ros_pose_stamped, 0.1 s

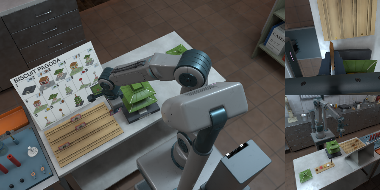R 375 202 177, 1 0 -100, 100 -3 1, 7. Base. Camera -240 425 1195, 49 -30 -82, -53 -85 -1
pose: {position: {x: 0.3751, y: 0.2021, z: 0.1767}, orientation: {x: 0.718, y: 0.696, z: 0.003, w: 0.004}}
gripper: {position: 0.0067}
base: {forward: 0.0000, left: 0.0000, turn_left: 0.000}

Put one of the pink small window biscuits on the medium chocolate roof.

pose: {position: {x: 0.3940, y: 0.1401, z: 0.2126}, orientation: {x: 0.727, y: 0.686, z: -0.002, w: 0.000}}
gripper: {position: 0.0074}
base: {forward: 0.0000, left: -0.0001, turn_left: 0.000}
